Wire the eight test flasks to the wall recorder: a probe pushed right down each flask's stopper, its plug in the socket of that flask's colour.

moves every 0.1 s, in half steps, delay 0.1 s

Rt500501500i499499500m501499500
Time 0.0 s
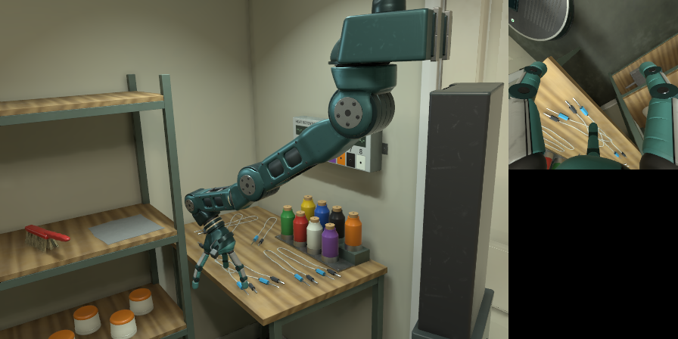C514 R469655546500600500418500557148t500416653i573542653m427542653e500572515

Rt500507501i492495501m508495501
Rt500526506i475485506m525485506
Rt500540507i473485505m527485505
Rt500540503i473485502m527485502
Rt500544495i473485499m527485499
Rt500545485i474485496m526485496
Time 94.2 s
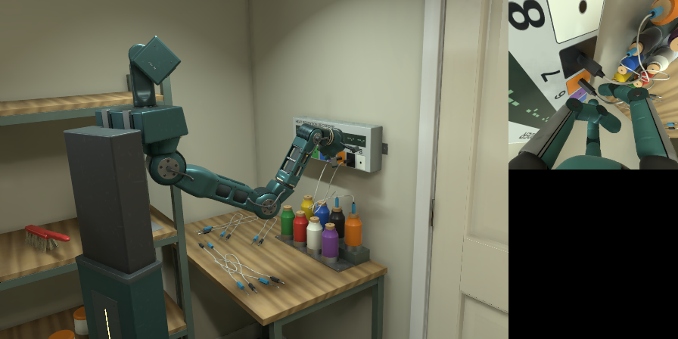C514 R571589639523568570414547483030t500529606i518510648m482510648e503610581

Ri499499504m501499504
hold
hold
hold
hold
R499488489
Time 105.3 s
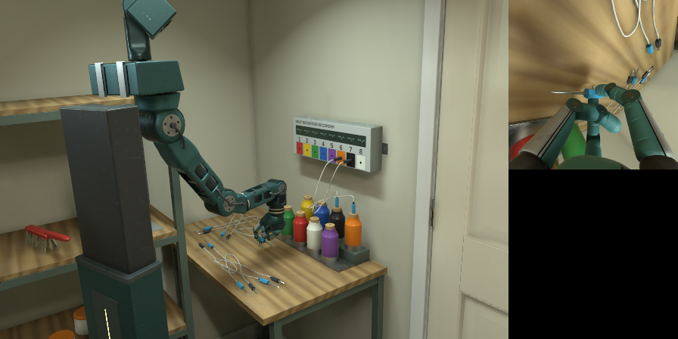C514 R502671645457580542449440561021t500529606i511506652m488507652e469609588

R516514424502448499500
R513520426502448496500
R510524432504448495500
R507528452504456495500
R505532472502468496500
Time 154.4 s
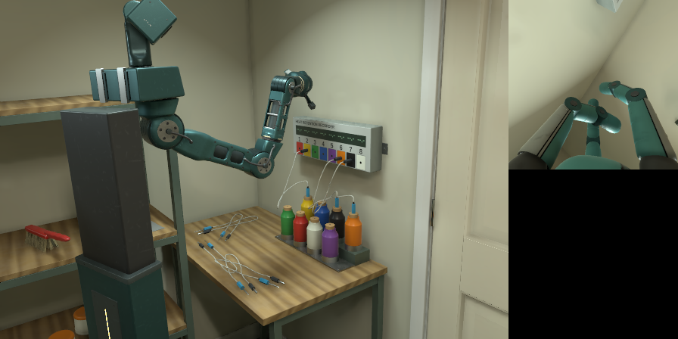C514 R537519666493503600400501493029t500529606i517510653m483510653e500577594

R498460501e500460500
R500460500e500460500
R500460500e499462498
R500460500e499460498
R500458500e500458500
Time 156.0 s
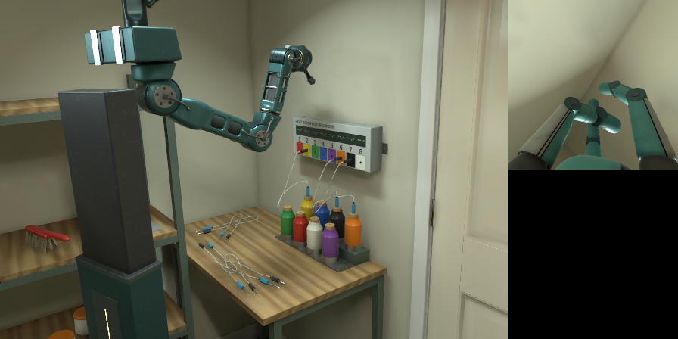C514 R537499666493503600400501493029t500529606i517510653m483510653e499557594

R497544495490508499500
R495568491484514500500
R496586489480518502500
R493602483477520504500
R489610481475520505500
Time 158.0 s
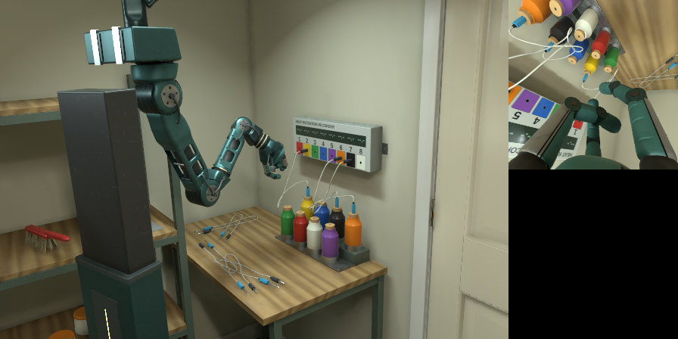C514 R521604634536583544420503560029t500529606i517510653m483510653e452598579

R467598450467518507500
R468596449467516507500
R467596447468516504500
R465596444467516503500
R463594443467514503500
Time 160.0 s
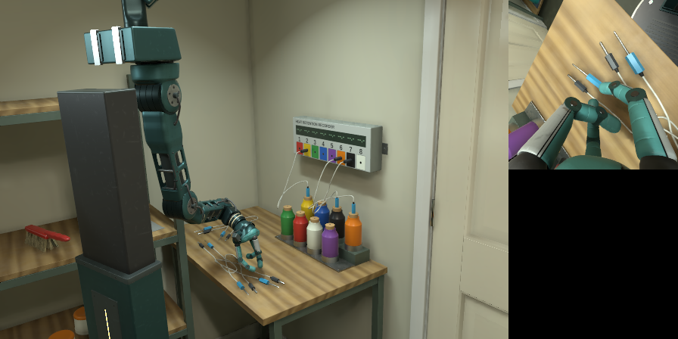C514 R497672592534588467437547561029t500529606i517510653m483510653e439603568

R519540485
R510534490
R504524495
R502516499
hold
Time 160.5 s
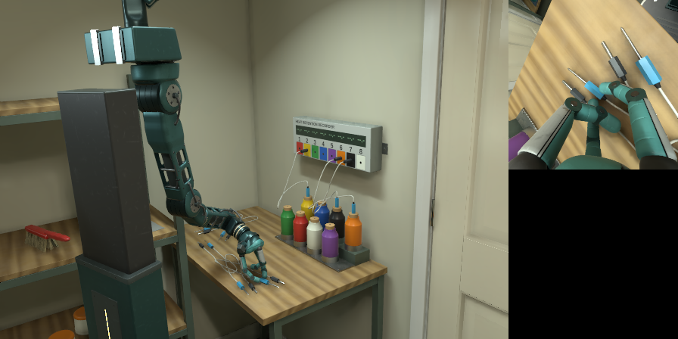C514 R500680590534588467436547561029t500529606i517510653m483510653e441602571

hold
R500500500
hold
Ri492495500m508495500
Ri482490493m518490493
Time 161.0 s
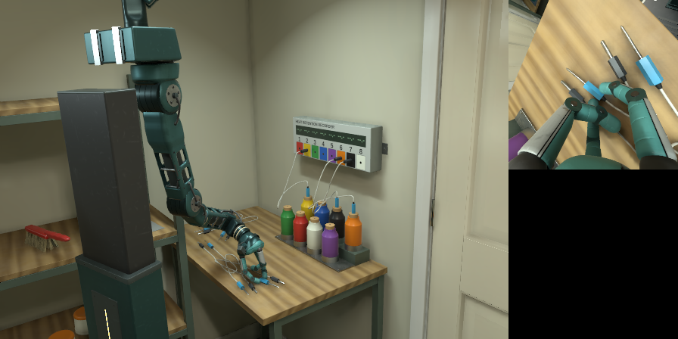C514 R500680590534588467436547561027t500529606i516509653m484509653e441602571

hold
Ri479488487m519489488
Ri478487485m522487485
Ri479488485
hold
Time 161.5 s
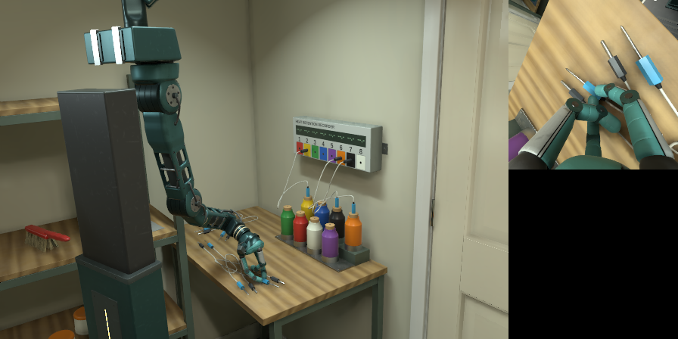C514 R499680590534588467436547561019t500529606i510506652m489506652e441602571

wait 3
Ri511506500m489506500
Ri511506499m489506499
Ri511506498m489506498
Ri508504500m492504500
Ri500500501m500500501
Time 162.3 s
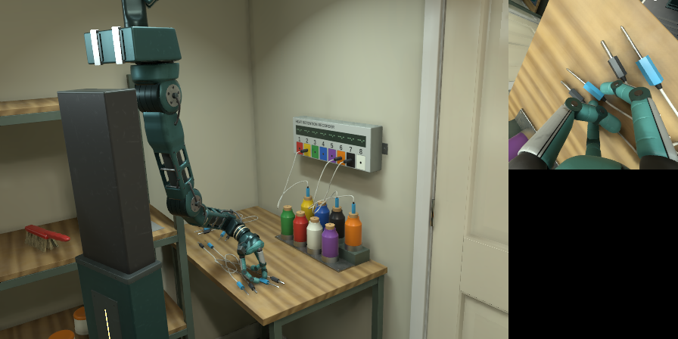C514 R499680590534588467436547561035t500529606i521512650m479512650e441602571

Ri497498502m503498502
hold
Rm503498501
hold
hold
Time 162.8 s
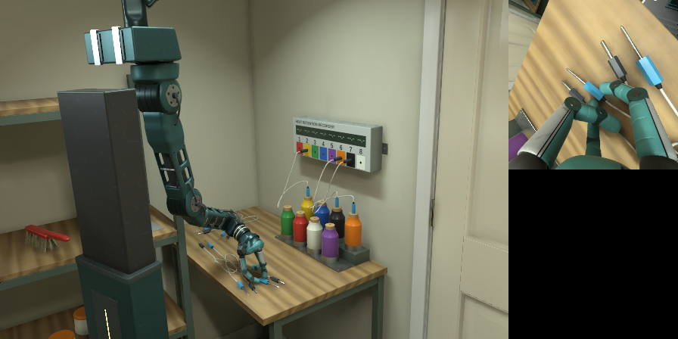C514 R500680590534588467436547561030t500529606i518510652m482510653e441602571

hold
hold
R500502500
hold
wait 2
Ri483490494m518490493
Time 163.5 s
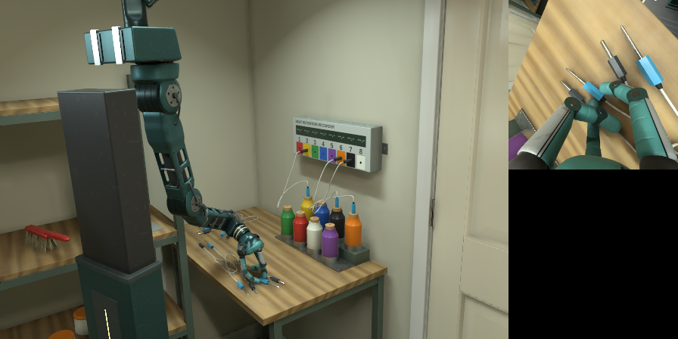C514 R500680590534588467436547561030t500529606i518510652m483510653e442602571

hold
Ri485491494
Ri482489490m519489489
Ri481489489m519489488
hold
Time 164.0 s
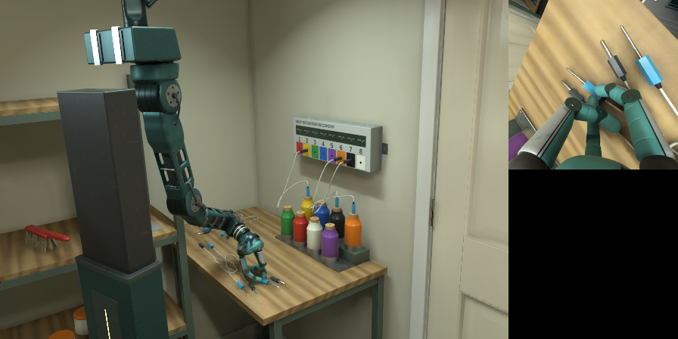C514 R499680590534588467436547561019t500529606i511506652m490506652e441602571

hold
Ri482490489
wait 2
R499484498
R500464500501498502500
R496444514503492505500
R490432531507486508500
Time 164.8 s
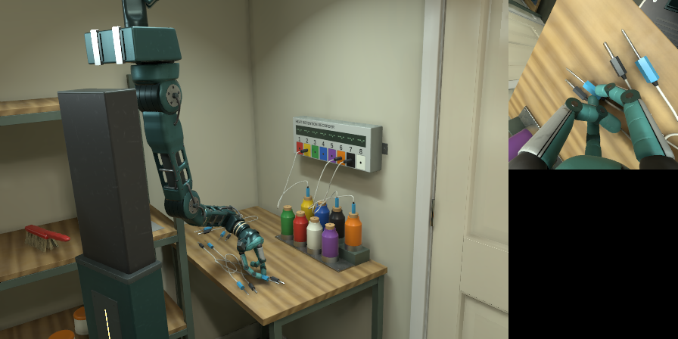C514 R499673591533589469434545560019t500529606i511506652m490506652e439603567

R479426549510476513500
R471426563514466517500
R467424572518462520500
R464422574518460520500
R463422572518458520500
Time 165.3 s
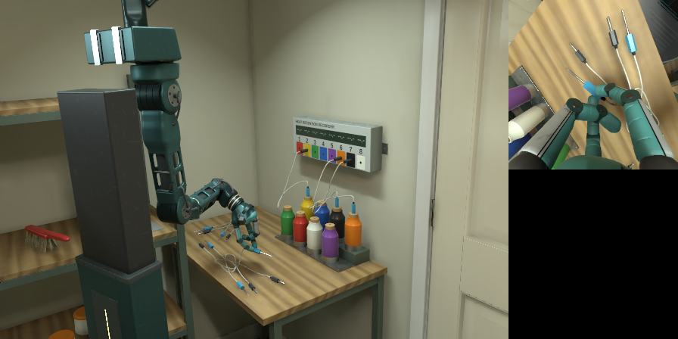C514 R491653608525596491413527542019t500529606i511506652m490506652e435604561

R462424570520458519500
R460424571522456518500
R457422570523456517500
R456420569524456514500
R457420566524456514500
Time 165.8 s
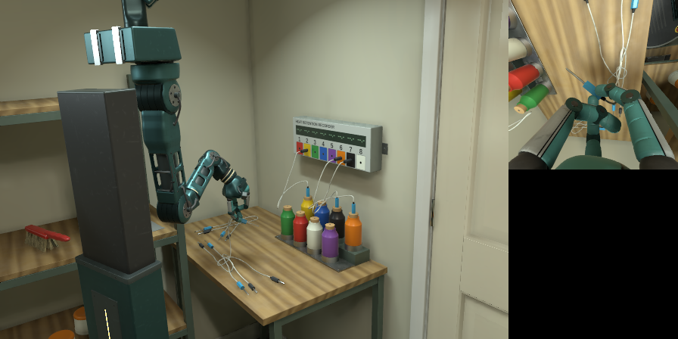C514 R480632628509598517401508506019t500529606i511506652m490506652e436603563

R458418563524456514500
R458418559524456514500
R458416556524456514500
R461414552526456513500
R464408546527456510500
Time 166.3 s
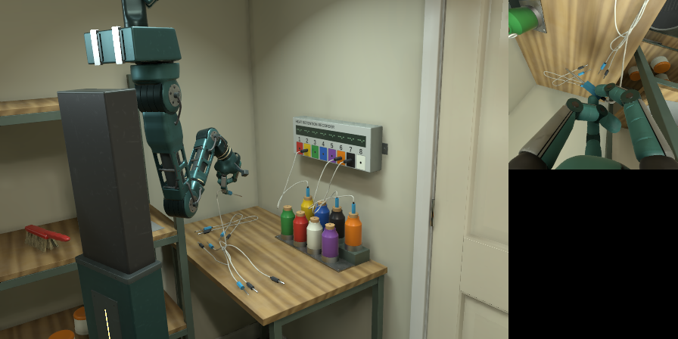C514 R468610645486591538406500466019t500529606i511506652m490506652e440602572

R465404539526456508500
R470400531526458508500
R473398525526458506500
R477394516525458504500
R478392510525458499500
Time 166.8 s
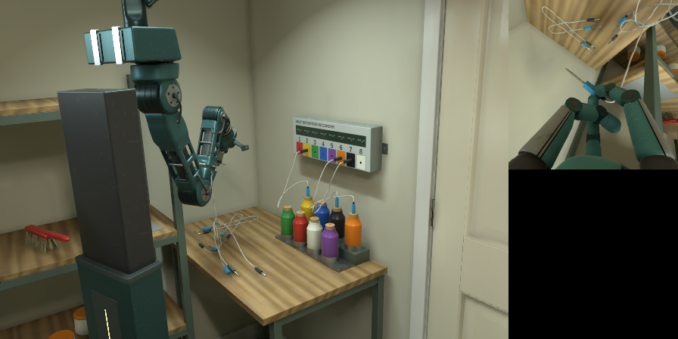C514 R459582653465580549426508433019t500529606i511506652m490506652e451596587

R482392505526460497500
R484394500524462493500
R486398496521464493500
R488404495520466491500
R491412492520472491500
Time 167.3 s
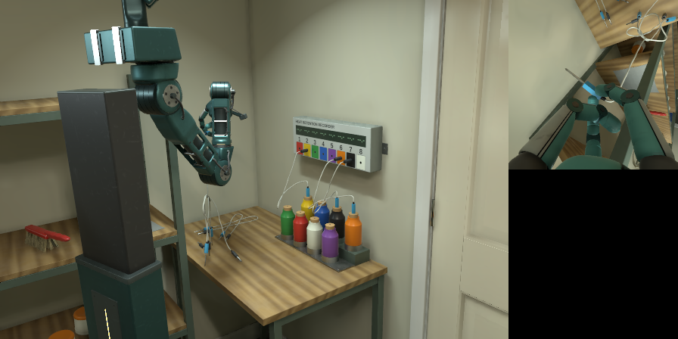C514 R455554653453573550454529416019t500529606i511506652m490506652e468582600

R492416491519476489500
R494418490518476487500
R493418488518478487500
R497418486520480486500
R498418485521480484500
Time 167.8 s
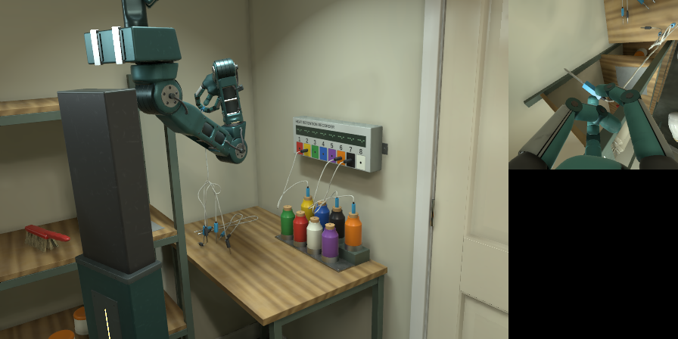C514 R453532650452570553477548415019t500529606i511506652m490506652e481566608

R502420483518482483500
R502420480518484483500
R504420479520484482500
R505422476518486483500
R504430479516488484500
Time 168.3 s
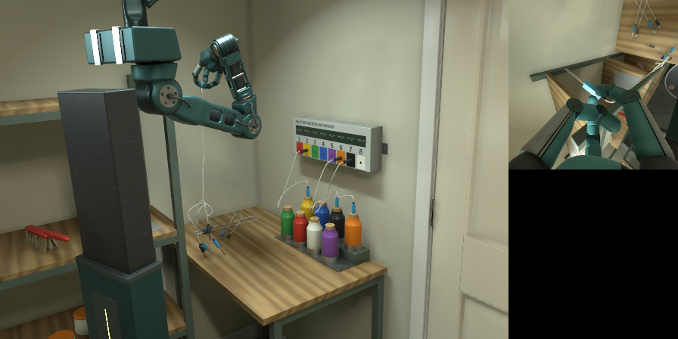C514 R454511645455569557499564423019t500529606i511506652m490506652e493546610

R503442482513490486500
R504456486508492491500
R501468490508496493500
R501484495
hold
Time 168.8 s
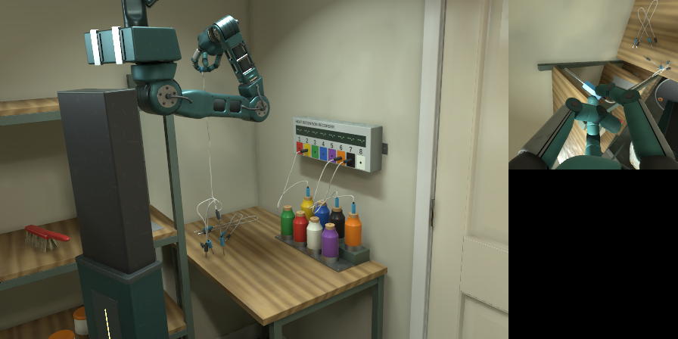C514 R455500641458568561509569429019t500529606i511506652m490506652e499535608

hold
hold
hold
hold
hold
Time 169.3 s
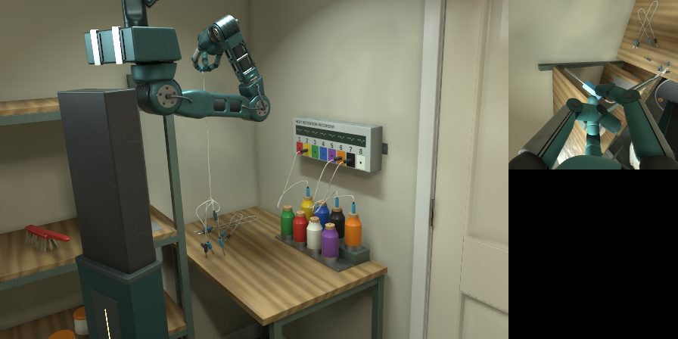C514 R455500641458568561509569429019t500529606i511506652m490506652e499535608

hold
hold
hold
hold
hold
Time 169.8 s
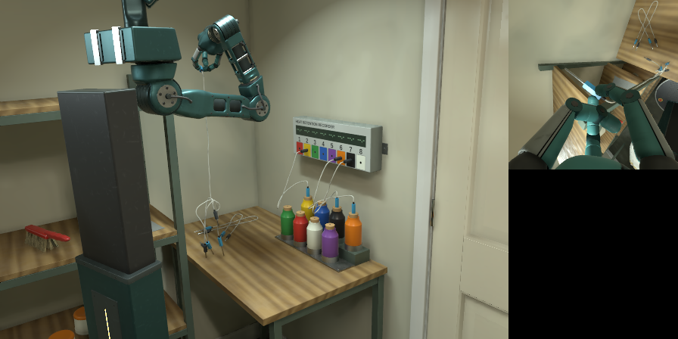C514 R455500641458568561509569429019t500529606i511506652m490506652e499535608

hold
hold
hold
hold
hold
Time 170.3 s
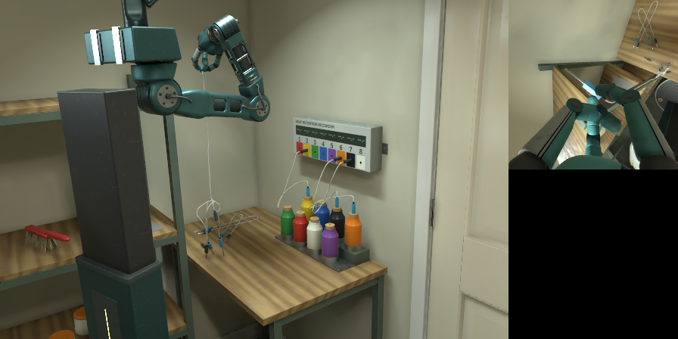C514 R455500641458568561509569429019t500529606i511506652m490506652e499535608

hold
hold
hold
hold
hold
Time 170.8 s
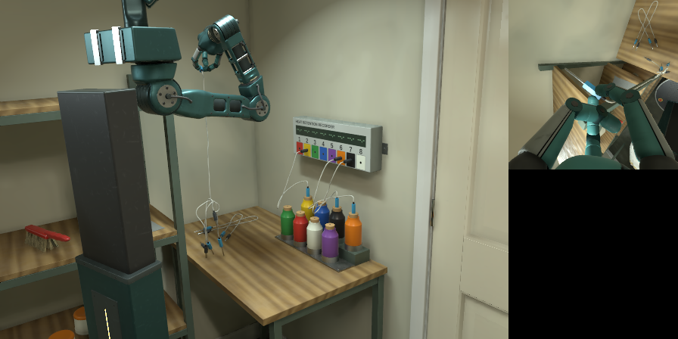C514 R455500641458568561509569429019t500529606i511506652m490506652e499535608

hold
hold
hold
R503498498
R510498497500502500500
R519500494500506500500
